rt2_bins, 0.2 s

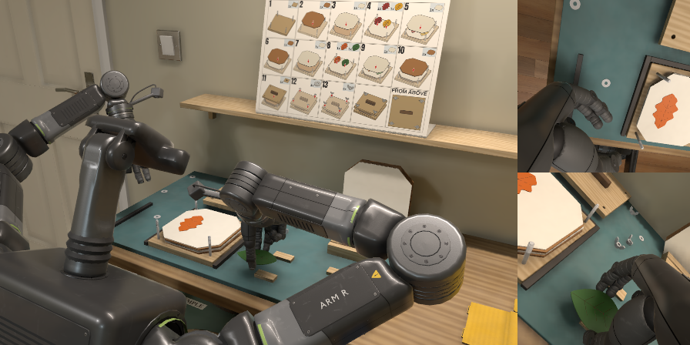R 462 -108 60, 0 0 -100, 98 21 0, 50, tips 15 14 125, 24 78 126, 6 79 126, -10 40 65, -21 39 58. L 526 245 149, -51 -72 -46, -35 -32 88, 37, tips 14 -21 124, 24 -73 125, 6 -73 125, -10 -41 66, -21 -39 59. Base. Camera -238 -512 578, 80 46 -39, 49 -87 -1

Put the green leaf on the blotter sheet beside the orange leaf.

0 134 143 144 127 128 171 130 128 128 128 128 128 128 128 128 128 128 128 128 128 128 128 128 128 128 128 128 128 159 128 128 128 128 128 128 128 128 128 128 128 128 128 128 128 128 128 128
